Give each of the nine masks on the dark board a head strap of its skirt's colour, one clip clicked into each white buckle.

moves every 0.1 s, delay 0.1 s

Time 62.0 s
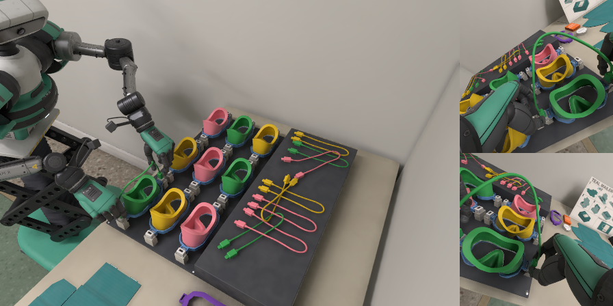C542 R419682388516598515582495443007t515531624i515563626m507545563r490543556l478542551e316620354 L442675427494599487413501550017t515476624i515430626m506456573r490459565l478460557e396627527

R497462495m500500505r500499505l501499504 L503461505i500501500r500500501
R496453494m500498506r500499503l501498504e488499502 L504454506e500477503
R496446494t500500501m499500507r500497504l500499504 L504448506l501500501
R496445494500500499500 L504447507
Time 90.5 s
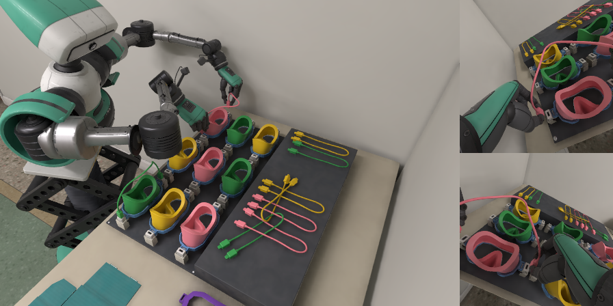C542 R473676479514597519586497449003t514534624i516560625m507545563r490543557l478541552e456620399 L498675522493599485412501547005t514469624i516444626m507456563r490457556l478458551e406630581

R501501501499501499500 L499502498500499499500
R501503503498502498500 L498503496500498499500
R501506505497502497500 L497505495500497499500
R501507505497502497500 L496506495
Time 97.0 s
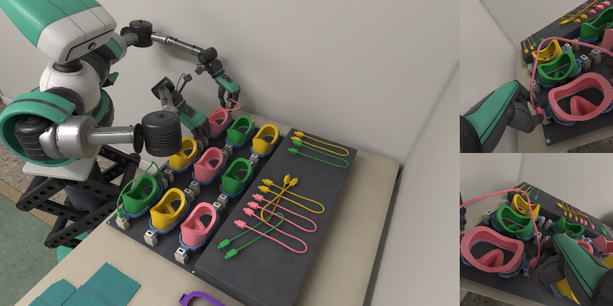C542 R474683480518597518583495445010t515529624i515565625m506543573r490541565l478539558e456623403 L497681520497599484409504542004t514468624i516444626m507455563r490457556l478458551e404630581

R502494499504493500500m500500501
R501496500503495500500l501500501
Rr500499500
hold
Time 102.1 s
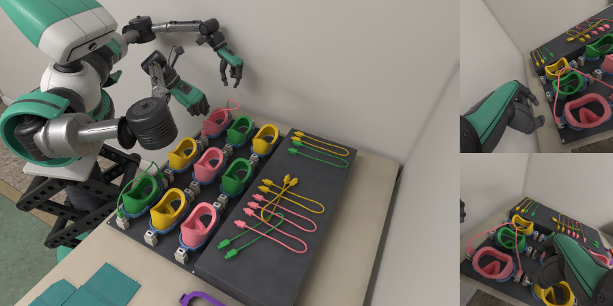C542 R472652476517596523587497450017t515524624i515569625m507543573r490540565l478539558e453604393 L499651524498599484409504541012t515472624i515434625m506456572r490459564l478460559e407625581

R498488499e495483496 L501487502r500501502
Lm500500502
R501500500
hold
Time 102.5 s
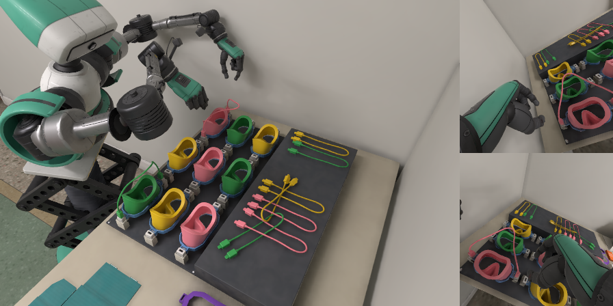C542 R472649476516596523587497450017t515524624i515569625m507544575r490541566l479540559e452599393 L499647524497599484409504542012t515472624i515434625m506456574r490460566l479460559e408625580

R500500500
hold
hold
R499500500
hold
R499499500
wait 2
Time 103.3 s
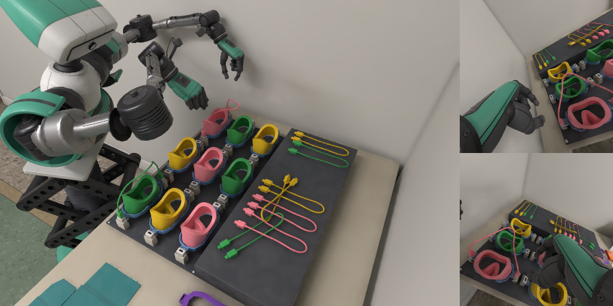C542 R471649476516596523587497450017t515524624i515569625m507544575r490541566l479540559e452599393 L499648524497599484409504542012t515472624i515434625m506456574r490460566l479460559e408625580

hold
B501498495
B505493482
B510486463
B515479446
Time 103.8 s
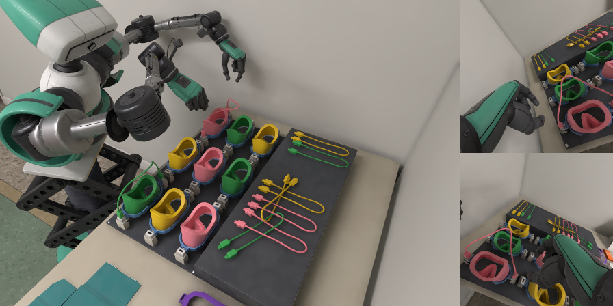C542 R473648470518596522584497446017t515524624i515569625m507544575r490541566l479540559e451599387 L503647517497599484411505546012t515472624i515434625m506456574r490460566l479460559e415625576

L502501495 B517475437
B517475436
B515479444
B511485458
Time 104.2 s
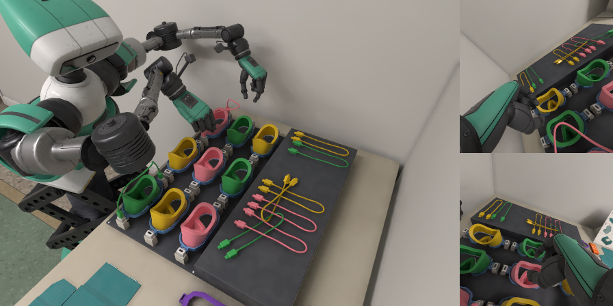C542 R481649439521596519574498432017t515524624i515569625m507544575r490541566l479540559e444599363 L519648480494599486420503560012t515472624i515434625m506456574r490460566l479460559e441625556

B505492478
hold
hold
hold
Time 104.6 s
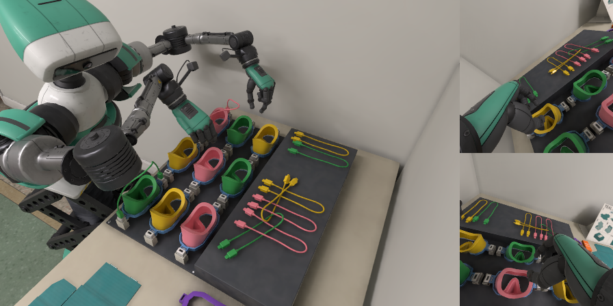C542 R481649434522596518571497430017t515524624i515569625m507544575r490541566l479540559e442599358 L520648473493599486423504563012t515472624i515434625m506456574r490460566l479460559e446625551

hold
hold
hold
hold
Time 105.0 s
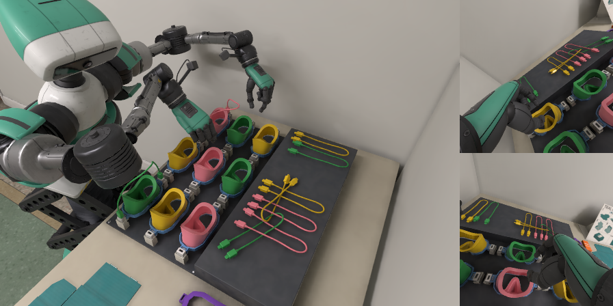C542 R482649433522596518571497430017t515524624i515569625m507544575r490541566l479540559e442599359 L521648473493599486423504563012t515472624i515434625m506456574r490460566l479460559e446625551

hold
R501500493500499500500 L502502499500496500500
R503501484500498500500 L506504496501491500500
R506502469500497500500 L511508493502483499500
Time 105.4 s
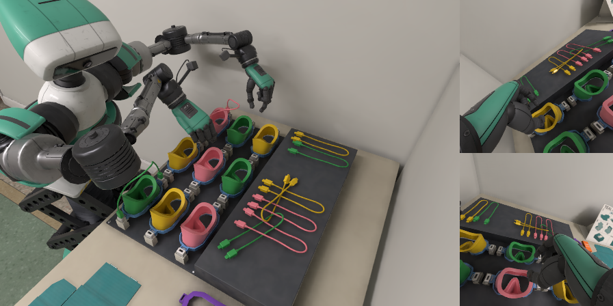C542 R482649431521596518572497431017t515524624i515569625m507544575r490541566l479540559e441600356 L522649473494599486419504559012t515472624i515434625m506456574r490460566l479460559e447625551

R508503456500496500500 L515511490502475499500
R510503445500494500500e469507449 L519515489503469499500
R511503440500493500500e461508447 L520517487503466500500
R512503438500493500500 L522517487504465500500
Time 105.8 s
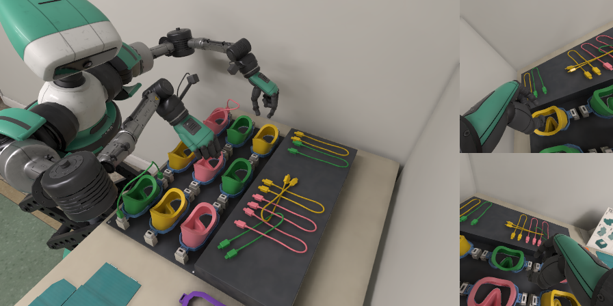C542 R486650411520596520577497436017t515524624i515569625m507544575r490541566l479540559e429603337 L529654469499599488403502524012t515472624i515434625m506456574r490460566l479460559e453626546

R512504438500493500500 L523516486504464500500
R512504438500493500500 L523517486504464500500
R512504438500494500500e453515467 L523517487504464500500
R512503438500494499500e454511474 L523517487504464500500
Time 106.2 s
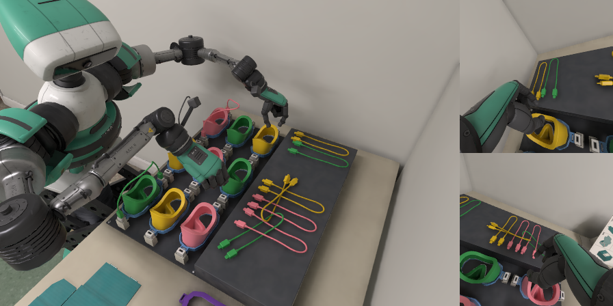C542 R491652387517596522583498444017t515524624i515569625m507544575r490541566l479540559e411610320 L538661464503600492403501475012t515472624i515434625m506456574r490460566l479460559e465629532

R511503438500493499500 L523517487504464501500e527501449
R512503438500493500500 L523518487503464502500
R512503438500493500500 L524516488503464502500
R511503443499494499500 L522516488502466502500
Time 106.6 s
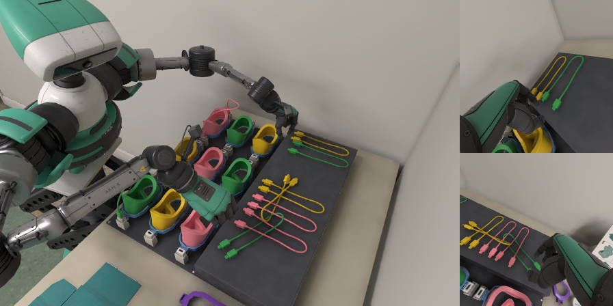C542 R495653362514596523588499452017t515524624i515569625m507544575r490541566l479540559e396614313 L548668459503600497426500432012t515472624i515434625m506456574r490460566l479460559e474630510

R509503449499495499500 L519514490502470501500
R507501462499496500500 L513510492501478501500
R505500475500497500500 L508506496501486501500
R502499490 L504503498500493500500
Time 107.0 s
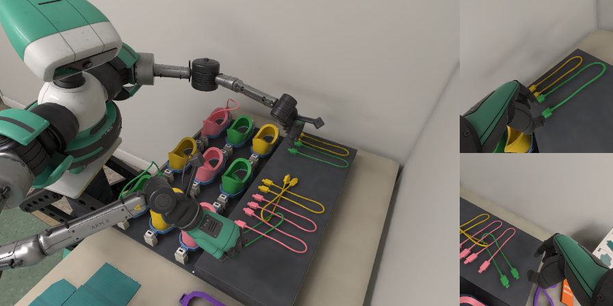C542 R498654345513596523591498458017t515524624i515569625m507544575r490541566l479540559e390617312 L554673456501600499452500412012t515472624i515434625m506456574r490460566l479460559e477630491

R500500497
hold
hold
L500503499
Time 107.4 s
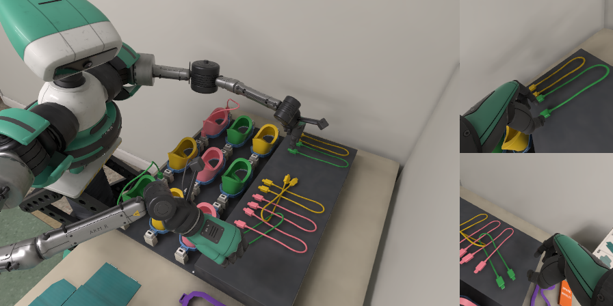C542 R498654345513596523591498458017t515524624i515569625m507544575r490541566l479540559e390617312 L554673456501600499454500411012t515472624i515434625m506456574r490460566l479460559e477630489

L500506498
L499510498500501501500
L499512498
L499512499
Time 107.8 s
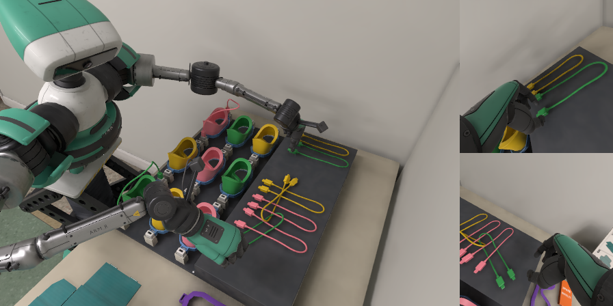C542 R498655345513596523591498458017t515524624i515569625m507544575r490541566l479540559e390617312 L554677455500600499453500412012t515472624i515434625m506456574r490460566l479460559e477632488

L499510499
L500507500
L500505500
hold
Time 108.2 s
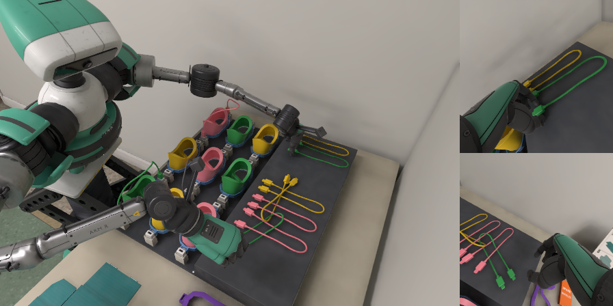C542 R498654345513596523591498458017t515524624i515569625m507544575r490541566l479540559e390617312 L554680455500600499453500412012t515472624i515434625m506456574r490460566l479460559e477633488

Lt501499500
Lt501492498i501508498m500500498r500500498l500500499
Lt502485496i502515496m500500497r500500497l500500497
Lt501482495i502517495m500500497
Lt501491498i501508498m500500497r500500497
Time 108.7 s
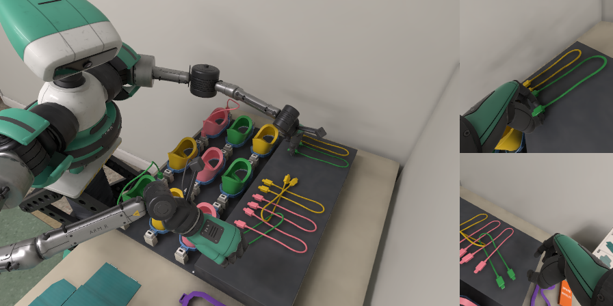C542 R498655345513596523591498458017t515524624i515569625m507544575r490541566l479540559e390617312 L554680454500600499453500412003t516466623i516440624m506456572r490460564l479460558e476633488

Lt500494499i500505499m500500497r500500497l501500498
L500498501m500500497l501499498
L500494500t500492498i501507498m500500497r500500497l501499498
L500485501500501500500i501508498m500500497r500500497l500500498
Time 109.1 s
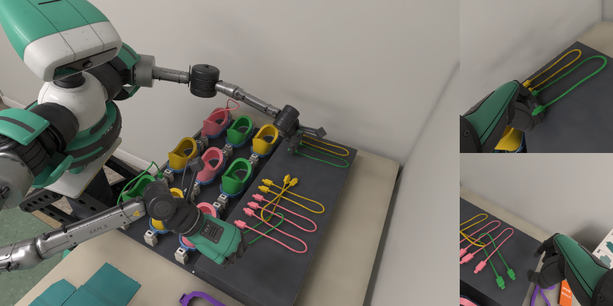C542 R498655345513596523591498458017t515524624i515569625m507544575r490541566l479540559e390617312 L554680455500600499453500412004t515466623i516439624m506456569r491460561l479460555e477633488

R500499500 L500474502501504499500e502486508
L501463507503510498500i501509498m500500497r499499497l500500498
L502454512505519497500
L503447518506526495500t501491498m500500497l500499498
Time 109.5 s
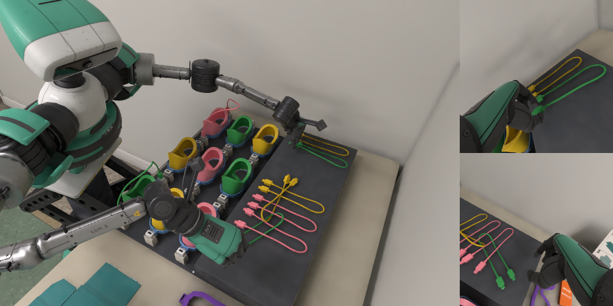C542 R499654344513596524591498458017t515524624i515569625m507544575r490541566l479540559e390617312 L554669456502600502445503416003t515466623i516440625m507456565r490460558l479460553e477627495

L503442521507531493500
L502440522506533492500e489478552
L502440523506534492500t501490497i501510497m500499499r500498499l500499499
L503440523505534491500
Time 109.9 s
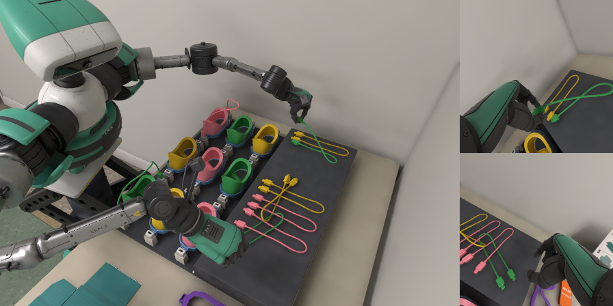C542 R499654345513596524591498458017t515524624i515569625m507544575r490541566l479540559e390617312 L556645465515599508417516447003t515466624i516440625m507456563r490459557l478459551e473619515

L503441523503535490500
L503440524502535490500
L503441525501534489500e476492539
L503440525499534489500e477492532
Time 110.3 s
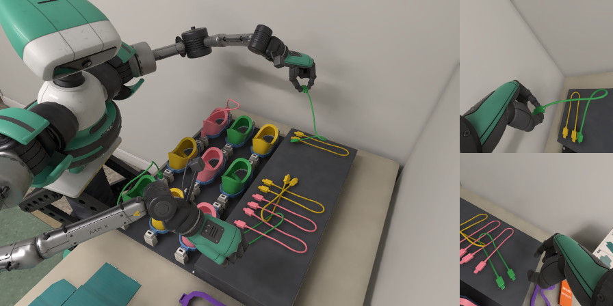C542 R499655345513596524591498458017t515524624i515569625m507544575r490541566l479540559e390617312 L557622474531595502405531492004t515466624i516440625m507455562r490458556l478458551e465615532

L504440525497534489500
L503441521496533490500
L501449514496530491500
L495459491496524493500
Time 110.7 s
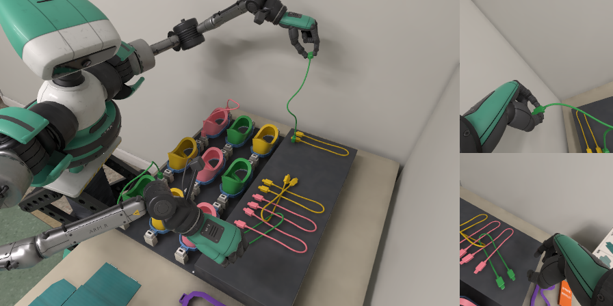C542 R498654345513596523591498458017t515524624i515569625m507544575r490541566l479540559e390616312 L558598482541590483417545533004t515466624i516440625m507455562r490458556l478458551e460613537

L487474461497516495500
L478488433499508498500e510494485
L472497416500503499500e512493481
Re500499500 L470500409e515490473
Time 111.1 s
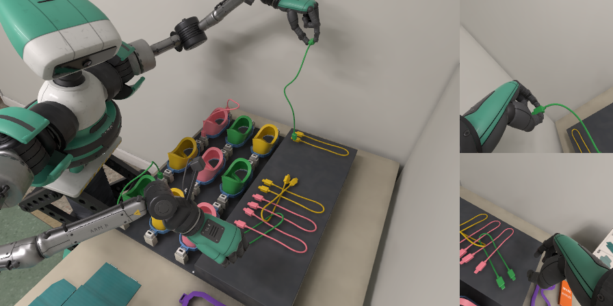C542 R499654345513596523591498458017t515524624i515569625m507544575r490541566l479540559e390617312 L553589465542586472427550547004t515466624i516440625m507455562r490458556l478458551e464610531

L470502407e518490464
L470500408e518486456
L469504409e517488450
L469501408e514484442
